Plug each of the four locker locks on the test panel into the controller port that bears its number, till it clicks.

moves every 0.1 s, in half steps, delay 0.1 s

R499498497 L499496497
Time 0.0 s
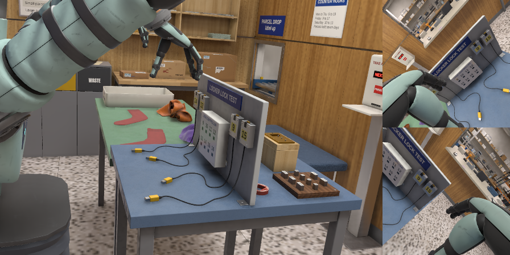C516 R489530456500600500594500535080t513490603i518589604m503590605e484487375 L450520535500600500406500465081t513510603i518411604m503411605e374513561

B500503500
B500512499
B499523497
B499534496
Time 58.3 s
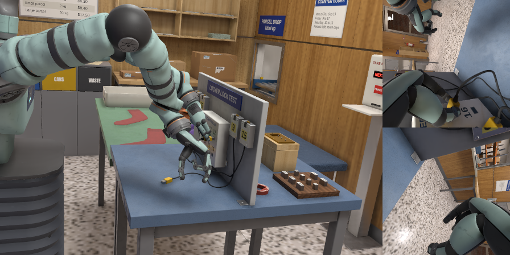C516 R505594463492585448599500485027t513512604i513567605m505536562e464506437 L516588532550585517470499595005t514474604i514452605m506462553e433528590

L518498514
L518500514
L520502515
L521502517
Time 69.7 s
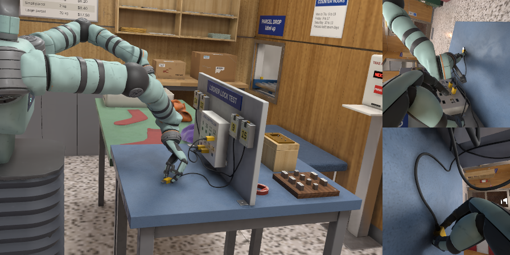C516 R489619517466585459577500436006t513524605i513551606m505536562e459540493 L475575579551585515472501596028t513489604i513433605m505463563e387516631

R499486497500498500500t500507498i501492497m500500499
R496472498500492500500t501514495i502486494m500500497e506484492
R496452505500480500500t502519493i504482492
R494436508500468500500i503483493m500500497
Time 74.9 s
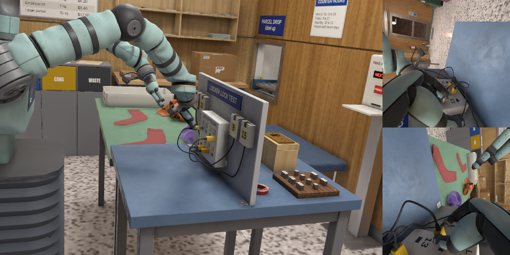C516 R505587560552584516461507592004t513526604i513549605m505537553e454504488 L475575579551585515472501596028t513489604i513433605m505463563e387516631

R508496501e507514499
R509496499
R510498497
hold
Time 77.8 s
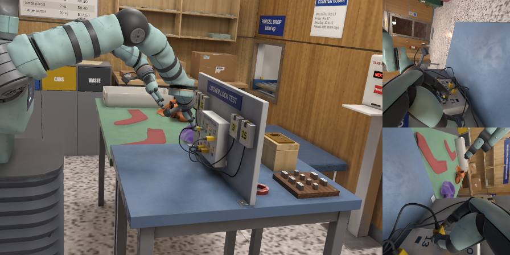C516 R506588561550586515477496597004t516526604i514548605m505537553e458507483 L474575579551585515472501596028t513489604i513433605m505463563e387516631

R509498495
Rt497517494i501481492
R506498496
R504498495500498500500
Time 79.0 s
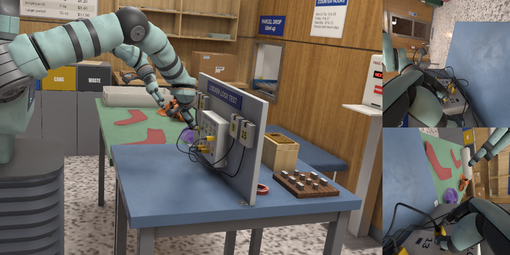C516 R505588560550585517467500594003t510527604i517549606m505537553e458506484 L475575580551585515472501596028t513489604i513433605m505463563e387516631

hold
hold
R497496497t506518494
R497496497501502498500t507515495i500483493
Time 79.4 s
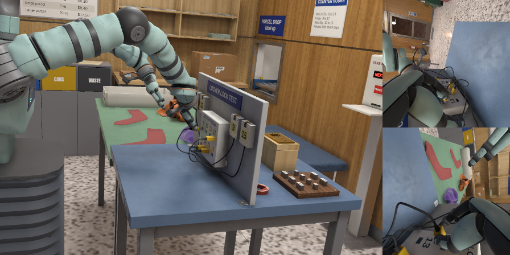C516 R505588560550585517467500594004t512527604i517549606m505537553e458506484 L475575579551585515472501596028t513489604i513433605m505463563e387516631

R495496496501504498500t506514496i499485494
R495498496501506498500t505513496i498486494
R497498497501508498500t504512496i498486494
R497498497501506498500t502512496i502489496
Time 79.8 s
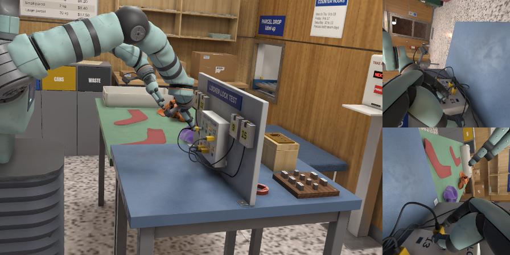C516 R504588560551584516470500596005t516526604i513549605m505537553e458505483 L475575579551585515472501596028t513489604i513433605m505463563e387516631

R497496497501504498500t500512496i502490496
R497498497t499511497
Rt498511497
hold
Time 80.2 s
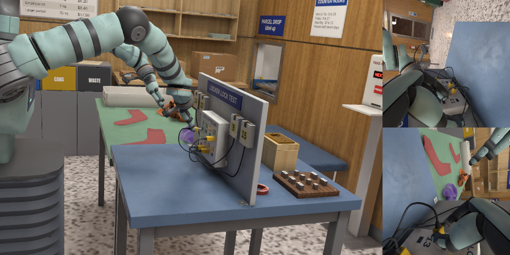C516 R504588560552584514473500596005t517526604i514549605m505537553e458505482 L475575579551585515472501596028t513489604i513433605m505463563e387516631

hold
hold
R497496497
hold
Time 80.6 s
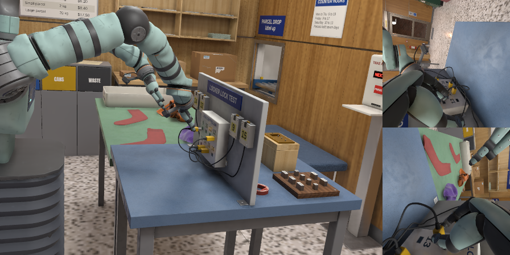C516 R504588560552584514473500596005t516526604i514549605m505537553e458506482 L475575579551585515472501596028t513489604i513433605m505463563e387516631

R499496497500498500500
R499496497500494500500
R499496497500494500500
R499496497500496500500t498510497
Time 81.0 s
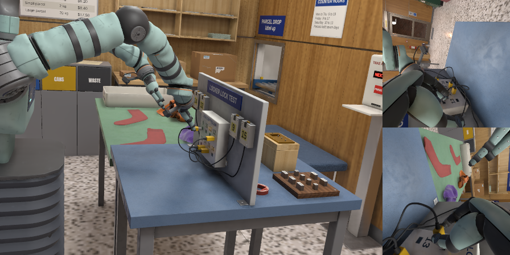C516 R504588560552584516470500596005t516526604i514549605m505537553e458505482 L475575579551585515472501596028t513489604i513433605m505463563e387516631

R497496497500496500500
R497496497500496500500
hold
hold
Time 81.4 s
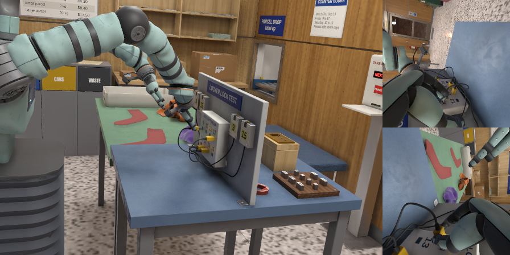C516 R504587560551584517468501595005t514526604i514549605m505537553e458505482 L475575579551585515472501596028t513489604i513433605m505463563e387516631

hold
R501498498
R503498499
R504498500
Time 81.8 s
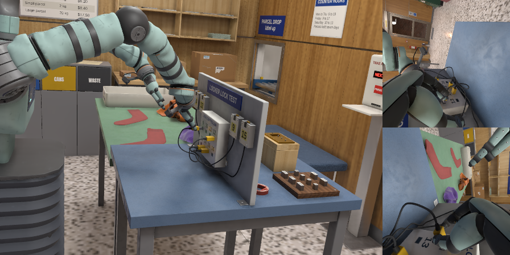C516 R505588560551584517468501595005t514526604i514549605m505537553e458506483 L475575579551585515472501596028t513489604i513433605m505463563e387516631

R505498498
R505498498
R505496498
R503496497501500498500
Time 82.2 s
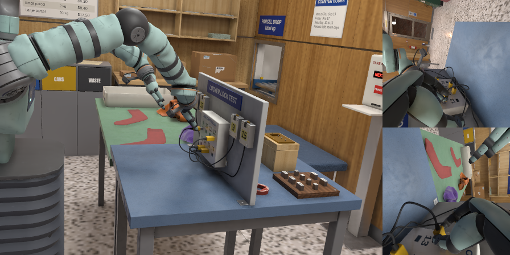C516 R506588561551584517468501595005t514525604i514549605m505537553e458506484 L474575579551585515472501596028t513489604i513433605m505463563e387516631

hold
hold
R503498499t501514495i502487495
R504498500499502502500t502525490i504476489m500500501
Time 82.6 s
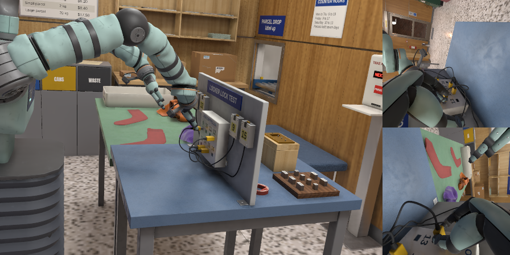C516 R506587561552584517468501595005t514525604i514549605m505537553e458507484 L474575579551585515472501596028t513489604i513433605m505463563e387516631

R510498497t503534482i507468480
R516498498i507467480
R518500499t503534482i507467479
R520500498t502533483m500500499
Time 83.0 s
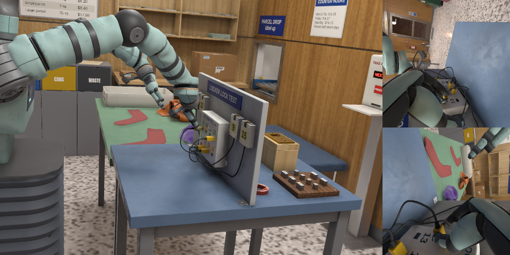C516 R508588561551585517468501595003t516527604i514549605m505537554e457508486 L474575579551585515472501596028t513489604i513433605m505463563e387516631

R522500498
R524500499
R522500498
R522500500
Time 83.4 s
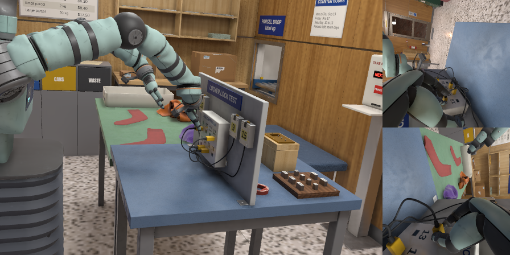C516 R509587561551585517468501595003t518527604i514549605m506537553e457509487 L474575579551585515472501596028t513489604i513433605m505463563e388516631

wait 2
R518502499
R518502499
hold
R510502497
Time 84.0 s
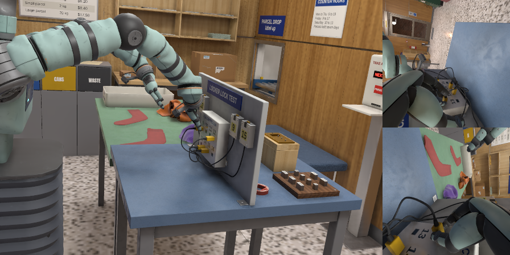C516 R510587562551585517467501595003t519527604i514549605m506537553e457510488 L474575579551585515472501596028t513489604i513433605m505463563e388516631

R503500497
R499500497
R496500498
R496498498
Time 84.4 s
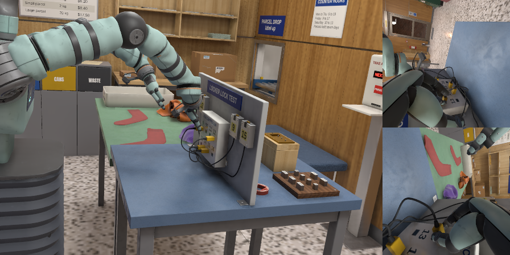C516 R509587561551584516468501595003t517527604i513549605m506537553e457509487 L475575579551585515472501596028t513489604i513433605m505463563e388516631

R496498498
R496498498
Rt501534482
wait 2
Rt500518493i503482492
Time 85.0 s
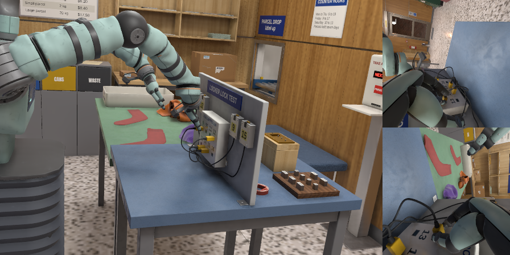C516 R509587561551584516468501595003t517527604i513549605m506537553e457508486 L475575579551585515472501596028t513489604i513433605m505463563e387516631

Rt500499500i500499500
Ri499501500
Rt499499500i496502500
Rt499499499i498502499
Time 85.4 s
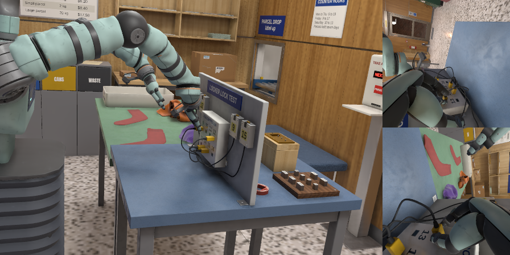C516 R509587562551584516468501595006t517524604i515550606m506537553e457508486 L475575579551585515472501596028t513489604i513433605m505463563e387516631

Rt500499499i499503499
Rt498493500i499509500m500499504
Rt497486500i500514500
Rt497488501i500513501m500500507
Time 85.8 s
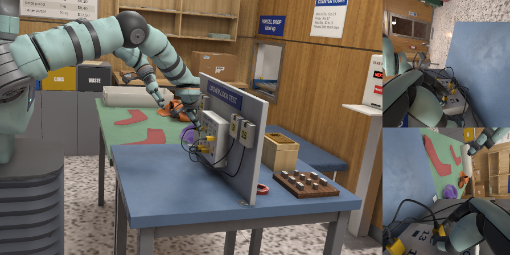C516 R509588562551584516468501595010t516522604i513553605m506537553e457508486 L475575579551585515472501596028t513489604i513433605m505463563e387516631

Rt498493500m500500505
Ri500504500m500500505
Rt499500500
Rm500500502
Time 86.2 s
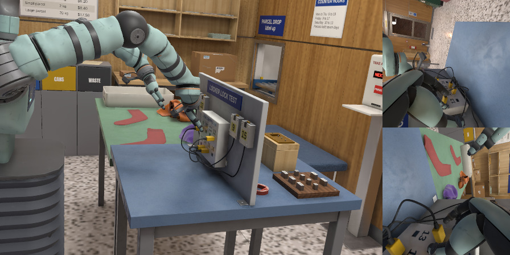C516 R509588562551584516468501595027t514511604i513566605m506536561e457508486 L475575579551585515472501596028t513489604i513433605m505463563e387516631

hold
R495494496
R490486494
R482472491
R474456485
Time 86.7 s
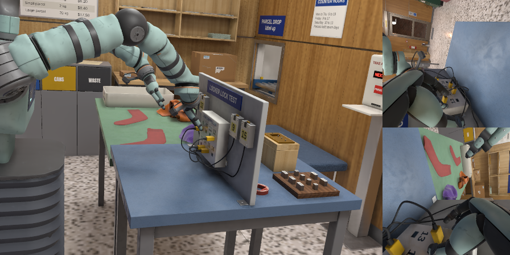C516 R508586561551584516468501595028t513511604i513567605m506536562e457507486 L475575579551585515472501596028t513489604i513433605m505463563e387516631

R465448470
R461446447
R465458423
R472476404
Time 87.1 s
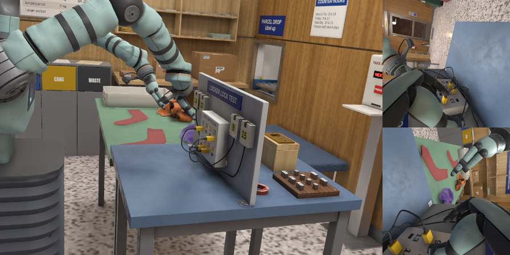C516 R500575553552584517468501595028t513511604i513567605m506536562e455495477 L474575580551585514472501596028t513489604i513433605m505463563e387516631

R476492400
R478500400
R476504410
R476506426
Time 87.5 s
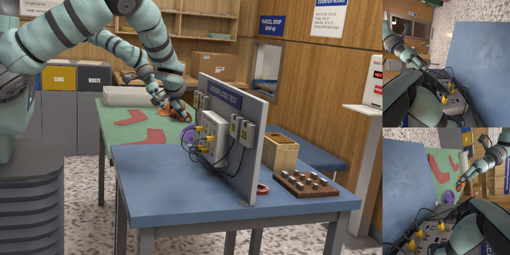C516 R495574532552584517468500595028t513511604i513567605m506536562e457490455 L475575579551585515472501596028t513489604i513433605m505463563e387516631

R481506447
R486504466
R492502482
R497500492
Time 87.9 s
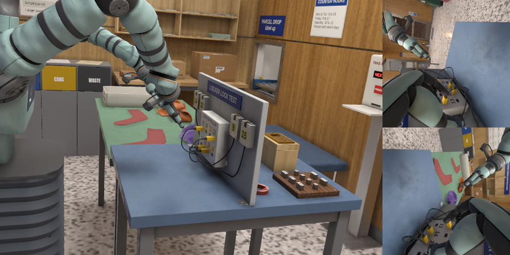C516 R492575522551584517468500595028t513511604i513567605m506536562e456490442 L475575579551585515472501596028t513489604i513433605m505463563e387516631

hold
hold
hold
hold
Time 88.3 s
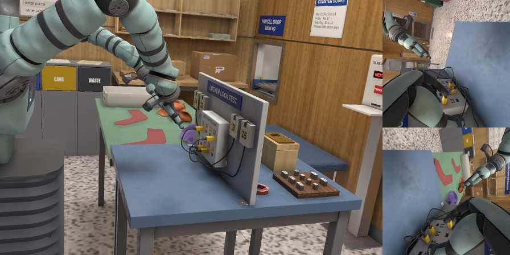C516 R492575522551584517468501595028t513511604i513567605m506536562e456490441 L475575579551585515472501596028t513489604i513433605m505463563e387516631

hold
hold
hold
hold
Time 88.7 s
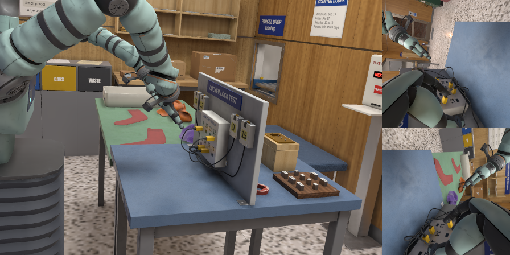C516 R492575522551584516468501595028t513511604i513567605m506536562e456490441 L475575579551585515472501596028t513489604i513433605m505463563e387516631

hold
hold
hold
hold
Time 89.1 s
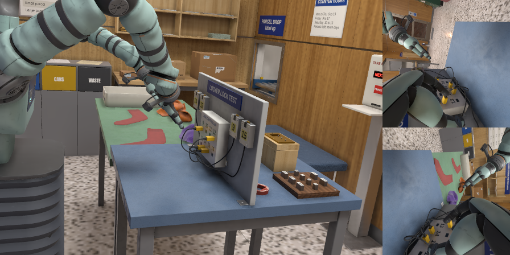C516 R492575522551584516468501595028t513511604i513567605m506536562e456490441 L475575579551585515472501596028t513489604i513433605m505463563e387516631

done
